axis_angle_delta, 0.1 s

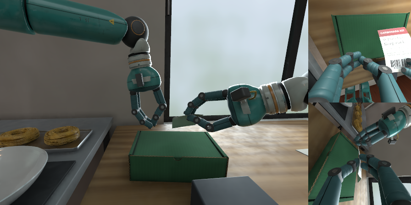R 556 52 174, 19 92 -35, 43 24 87, 0, tips 0 -6 145, 12 6 147, -12 8 146. L 546 161 148, 3 -18 -98, 17 -97 18, 0, tips 0 5 144, 12 -4 146, -12 -3 146. Base. Head 19 11. Camera 196 31 277, 93 32 -20, 33 -94 0

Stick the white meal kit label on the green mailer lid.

right position: 2.1 1.5 -1.1; rotation: -0.28 0.81 -0.51 2.9; thumb: 0.0 1.0 -0.5; index: 0.0 -1.0 -0.4; middle: 0.0 -0.7 -0.3
left position: 2.5 -1.5 -0.4; rotation: -0.74 -0.26 0.62 3.2; thumb: 0.0 -0.1 -0.1; index: 0.0 0.1 0.0; middle: 0.0 0.2 -0.1
base: 0.0 0.0 0.0
